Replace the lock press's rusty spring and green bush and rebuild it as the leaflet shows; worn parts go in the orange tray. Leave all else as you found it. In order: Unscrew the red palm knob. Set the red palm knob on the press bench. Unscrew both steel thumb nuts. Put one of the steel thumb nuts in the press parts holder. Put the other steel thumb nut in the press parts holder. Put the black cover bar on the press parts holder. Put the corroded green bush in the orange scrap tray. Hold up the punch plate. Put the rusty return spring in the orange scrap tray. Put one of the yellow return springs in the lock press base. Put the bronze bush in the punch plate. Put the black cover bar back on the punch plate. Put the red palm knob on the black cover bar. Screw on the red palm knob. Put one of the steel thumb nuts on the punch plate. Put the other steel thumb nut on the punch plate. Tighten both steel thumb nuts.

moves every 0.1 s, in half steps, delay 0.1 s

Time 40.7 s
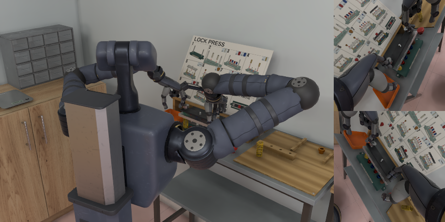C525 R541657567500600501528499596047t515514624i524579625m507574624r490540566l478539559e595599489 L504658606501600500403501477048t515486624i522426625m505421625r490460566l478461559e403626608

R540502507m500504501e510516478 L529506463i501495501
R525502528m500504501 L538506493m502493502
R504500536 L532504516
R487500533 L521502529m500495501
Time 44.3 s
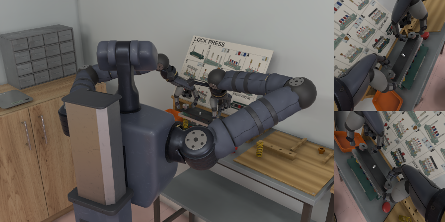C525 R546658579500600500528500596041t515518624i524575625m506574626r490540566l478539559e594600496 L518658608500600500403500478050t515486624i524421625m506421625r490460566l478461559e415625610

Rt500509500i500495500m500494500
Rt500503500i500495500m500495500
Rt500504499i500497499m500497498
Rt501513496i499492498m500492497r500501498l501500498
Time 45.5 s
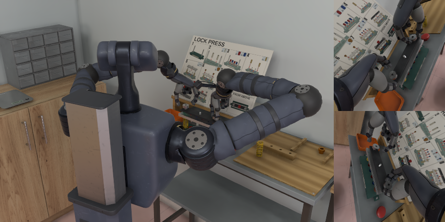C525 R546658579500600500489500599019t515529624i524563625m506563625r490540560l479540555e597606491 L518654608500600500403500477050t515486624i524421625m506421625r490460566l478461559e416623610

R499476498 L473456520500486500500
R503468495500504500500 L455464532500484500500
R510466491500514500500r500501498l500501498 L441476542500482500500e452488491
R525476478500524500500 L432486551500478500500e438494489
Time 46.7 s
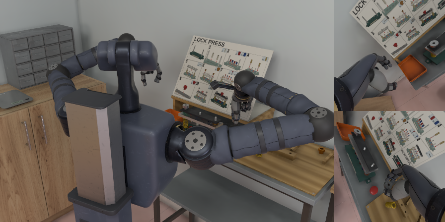C525 R565654563499600501520499598019t515529624i524564625m506563625r490543556l478542551e601613468 L478641638501600500423500436050t515486624i524421625m506421625r490460566l478461559e386621602

R548518457498536501500 L461496530500488500500
R548516457500536500500 L473496520502492499500
R550518456500538500500 L483500513500494500500
R550520456498538499500 L492500507
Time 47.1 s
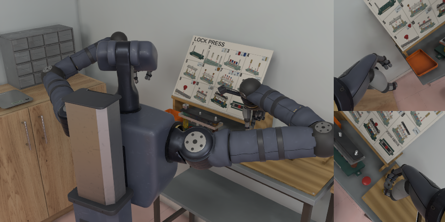C525 R576658553499600501547499588019t515529624i524564625m506563625r490543556l478542551e600620458 L469640645500600500429500429050t515486624i524421625m506421625r490460566l478461559e382622600

R548522457498538499500
R541532461498538501500
R534542467500538500500
R525552478499536498500
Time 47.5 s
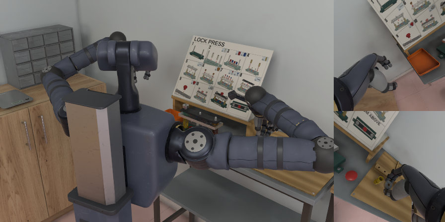C525 R586664544499600500570500571019t515529624i524564625m506563625r490543556l478542551e599626451 L468640646500600500430500428050t515486624i524421625m506421625r490460566l478461559e382622600

R515558487499534498500
R507554494498524501500
R501548498498512501500
R500544500
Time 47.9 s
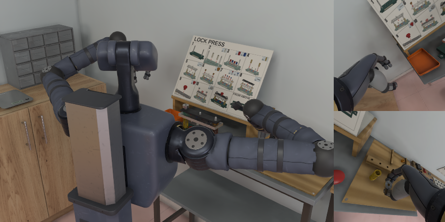C525 R590676540500600500585500553019t515529624i524564625m506563625r490543556l478542551e600628451 L468640646500600500430500428050t515486624i524421625m506421625r490460566l478461559e382622600

R498542501
R500532500
R500522500
hold
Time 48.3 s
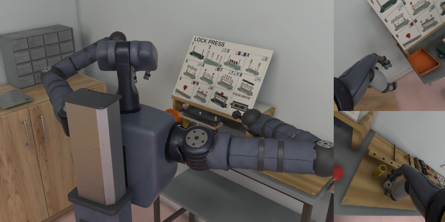C525 R590684540500600500586500551019t515529624i524564625m506563625r490543556l478542551e600629453 L468640646500600500430500428050t515486624i524421625m506421625r490460566l478461559e382622600

R500502500
hold
hold
R500500500
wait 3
R500502500t501515496i499492498m500492497
R500502500500502500500t500503500i500499500m500499500
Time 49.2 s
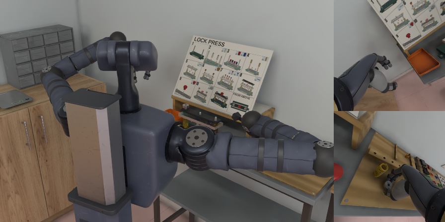C525 R590685540500600500586500551019t515529624i524563625m506563625r490543556l478542551e600630453 L468640646500600500430500428050t515486624i524421625m506421625r490460566l478461559e382622600

Rt500499500i500501500m500501500
R500502500500500500500t500498500i500503500m500503500
R500492500t500497500i500504500m500504500
R499480498t500494500i500506500m500507500r500499501l500499501
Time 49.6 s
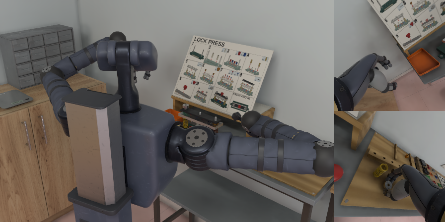C525 R590685540500600500586500551024t515527624i524566626m506565626r490543556l478542551e600629453 L468640646500600500430500428050t515486624i524421625m506421625r490460566l478461559e382622600

R500466500t500489500i500511500m500512500r500499502l500499504
R500458500t500491500r500498506l500499503
R500452500500498500500m500506500r500499504l501499506
R499450502r500497504l501499504
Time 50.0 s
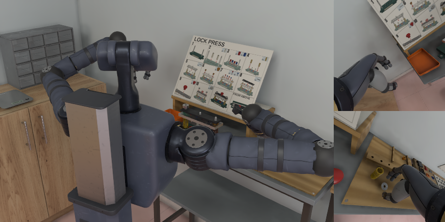C525 R590678540500600500586500551045t514517625i524577626m506577626r490541560l478540554e600629452 L468640646500600500430500428050t515486624i524421625m506421625r490460566l478461559e382622600

R488444510500498500500t501500500r500498503l501499504
R477438521500496500500r500499503
R461440536500494500500
R444448552500492500500r500500502l500500501e503434576
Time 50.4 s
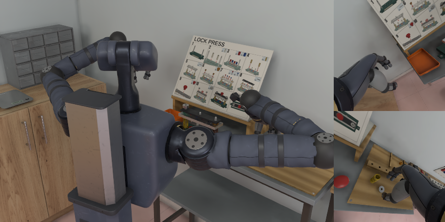C525 R586665543500600500585500553046t515516625i524578626m506577626r490539564l479539559e600625455 L468640646500600500430500428050t515486624i524421625m506421625r490460566l478461559e382622600

R433458563500492500500r500501502e498426592
R426466569500492500500e490428601
R423472572500492500500
R421472573500492500500
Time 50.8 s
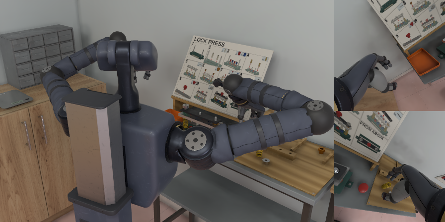C525 R571656557500600500581500558046t515516625i524578626m506577626r490540566l478539560e600610474 L468640646500600500430500428050t515486624i524421625m506421625r490460566l478461559e382622600

R421476573501492502500
R421478573501492502500
R421484573500492500500e451460596
R419490573502494499500
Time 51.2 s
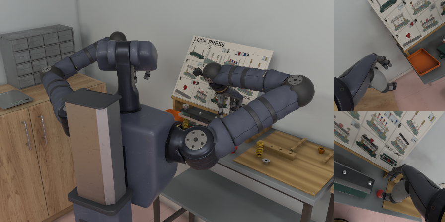C525 R554651573500600500578500563046t515516625i524578626m506577626r490540566l478539560e593599497 L468640646500600500430500428050t515486624i524421625m506421625r490460566l478461559e382622600

R419494573502494499500
R421496573501492502500
R421498573501492502500
R423500570502492499500
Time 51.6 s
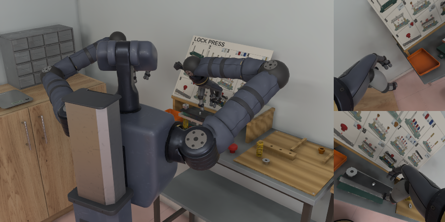C525 R537650590500600500575500567046t515516625i524578626m506577626r490540566l478539560e581594518 L468640646500600500430500428050t515486624i524421625m506421625r490460566l478461559e382622600

R429500564502492499500
R440500557502494501500e444498550
R451506546501496502500
R462512534500496500500
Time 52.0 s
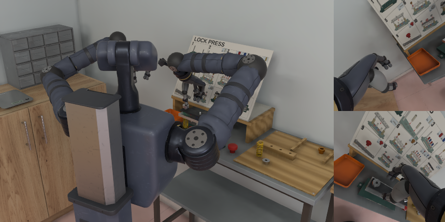C525 R522650603500600500571500570046t515516625i524578626m506577626r490540566l478539560e567594532 L468641646500600500430500428050t515486624i524421625m506421625r490460566l478461559e382622600

R477522521
R490528509502498499500
R499528502
R500520500
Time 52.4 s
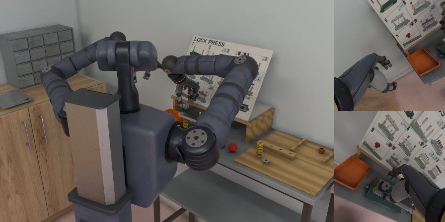C525 R518655607500600500570500572046t515516625i524578626m506577626r490540566l478539560e562596538 L468640646500600500430500428050t515486624i524421625m506421625r490460566l478461559e382622600

R500510500
hold
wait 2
Rt500509500i500491500m500491500
Rt500512500i500487500m500487500
